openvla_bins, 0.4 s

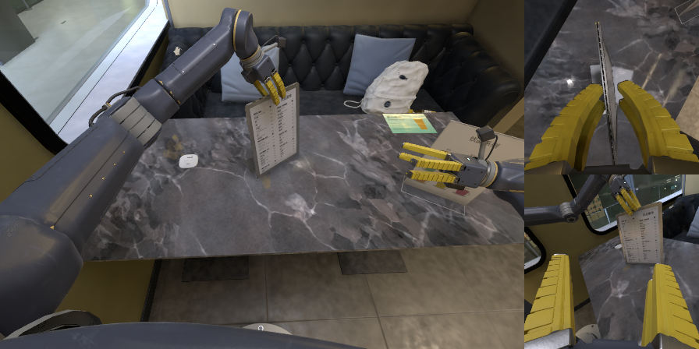R 361 -42 598, -93 -24 28, 36 -37 86, 110. L 44 -253 765, 45 44 78, 59 51 -63, 21. Camera 729, 0 -63 -77

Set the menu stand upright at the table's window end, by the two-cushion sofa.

128 128 128 128 128 128 255 130 142 142 128 128 128 45
